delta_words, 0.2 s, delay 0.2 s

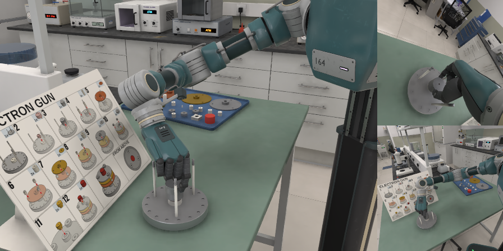R -35 447 687, 1 100 -1, 62 -1 -79, 21, tips 15 22 124, 15 72 125, 7 45 63, -10 43 56, -22 41 51. Base. Camera 523, 0 41 91, 100 1 0

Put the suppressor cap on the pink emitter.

R right 1 down 4 near 2 close 14t501517496i503483496m500500500r499500500l500500501 B500500500
